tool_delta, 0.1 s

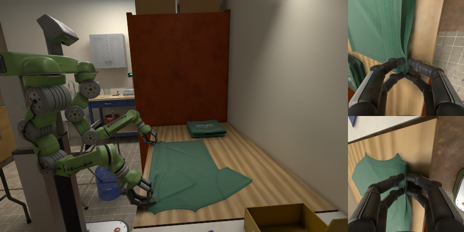R -133 514 636, 55 84 2, -83 55 -5, 0, tips 19 -10 145, 18 6 144, -18 7 144, -18 -9 145. L -165 513 1244, 55 84 3, -83 55 -5, 1, tips 18 9 144, 18 -8 145, -18 -9 146, -18 5 144. Base. Camera 533, -1 25 97, 100 5 0

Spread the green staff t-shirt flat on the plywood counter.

R500499498500500500499t500498500i500503500m500502500r500500499 L500499499500500500499t500502501i500499499m500500498r500503500
